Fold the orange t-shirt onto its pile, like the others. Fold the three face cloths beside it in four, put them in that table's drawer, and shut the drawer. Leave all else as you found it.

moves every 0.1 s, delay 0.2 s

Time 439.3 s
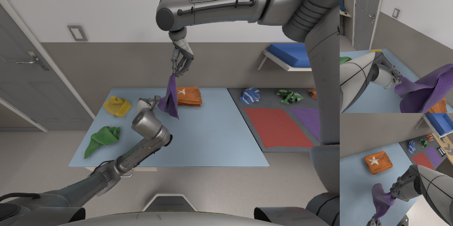C548 R510570370467593483583537542000t519550633i526554636m505553635r489552631e581507319 L483602354550554568582495444000t517457635i526445636m506444637r488449631e429639275 E500548

R509502488500488501500t504535479 L496491496494512503500t506457476e490492513
R508502488501489501500t504534479m497485491 L497490496493511504500t506457476e492489516
R509501488501489500500t504534479 L497490496493511505500t506457476
R508501488501489500500t504534479 L497491495493511505500t506457476
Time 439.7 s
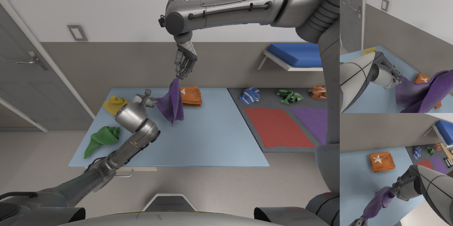C548 R513571366470593477573538557000t519551632i527555636m509555637r489552631e588507317 L482598352559560553571492431000t517457635i526445636m506444637r488449631e425635280 E500548

R508502487501489501500t504533480i491474487m500496497 L497490495493511505500t506457476
R508502488501489501500t504533480m500499500 L498490495493511505500t506457476
R508503487500489501500t504532480 L499490495493511505500t506457476e487482521
R508503487500489500500t499493503i497498499m501512506r500504500 L498490496493511505500t506457476e468471525
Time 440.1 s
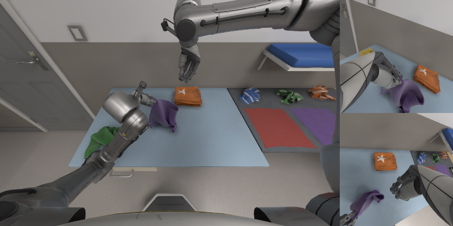C548 R516572362473593475564537568000t519553632i527556636m505542629r489552631e593508315 L481596350562568539562489422000t517457635i526445636m506444637r488449631e424632285 E500548

R507502487501489500500 L497490495493511505500t506457476e460465525
R506502487501489501500r500503500 L498490494493511505500t506457476e466466521
R506502487501489501500t500500499i498495498m500506503 L499490494493511505500t506457476e473469518
R506502487501489501500t500501499i499494498 L500490495492512505500t506457476e479471516
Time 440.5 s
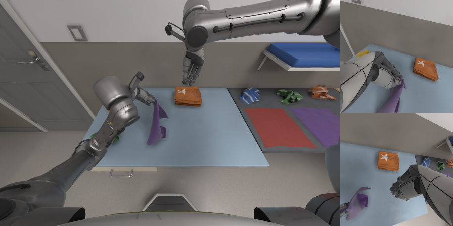C548 R520574356477593472550536579000t518550634i526558637m506548632r489555631e602509312 L480592347561577520548484414000t517457635i526445636m506444637r488449631e410618296 E500548

R506503488500489501500t500500499 L500491495492512505500t506457476e483473514
R505502488500490501500i499495498 L500491495494511505500t506457476e484473513
R504502488501491501500t500498500i499496499m500506503 L501491494495511506500t506457476e483470513
R504502487501491501500 L501491493496511507500t506457476e483467513
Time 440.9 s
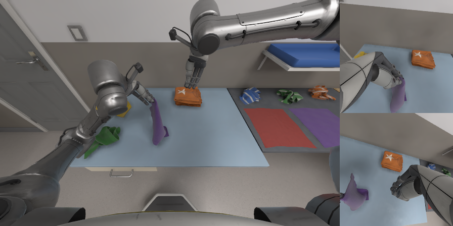C548 R522575351481593470538536585000t519550633i527558637m506548632r489555631e606511310 L480589345557582503536478409000t517457635i526445636m506444637r488449631e404609302 E500548

R504502487500491501500 L501490494497512508500t506457476e483465512
R504502487500491502500 L501491494497512508500t506457476e485464511
R504501488501491502500i499497499 L502491494496511508500t506457476e487463511
R503501488501491502500 L502491493496511508500t506457476e489463510
